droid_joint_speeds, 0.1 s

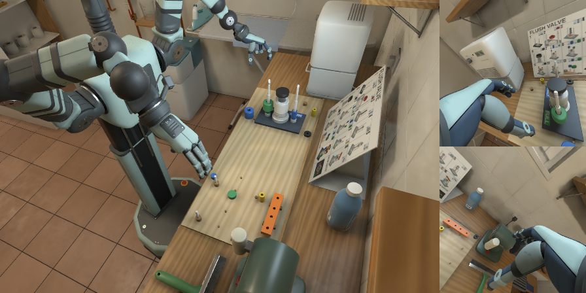R joints 152 28 54 89 67 -23 -32, 538 -189 417, 0 0 -100, 100 0 0, 81, tips 13 -10 103, 18 89 104, 3 90 105, -11 90 102. L joints 170 4 -63 141 -27 8 10, 337 449 251, 31 -20 -93, -54 -84 0, 70, tips 12 2 105, 20 -80 105, 5 -80 105, -9 -34 55. Torso joints 828. Base. Camera 852 -433 883, -45 49 -75, 80 59 -9

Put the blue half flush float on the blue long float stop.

[-0.01, 0.00, 0.00, 0.00, -0.01, 0.01, 0.00, 0.00, 0.000, 0.000, 0.000, 0.000, 0.000, 0.000, 0.000, 0.000, 0.000, 0.000, 0.000, 0.000, -0.13, 0.52, -0.34, -0.04, -0.63, -0.05, -1.14, 0.14, 0.000, 0.000, 0.000, 0.000, 0.000, 0.000, 0.000, 0.000, 0.000, 0.000, 0.000, 0.000, 0.003, 0.000, 0.000, 0.00]
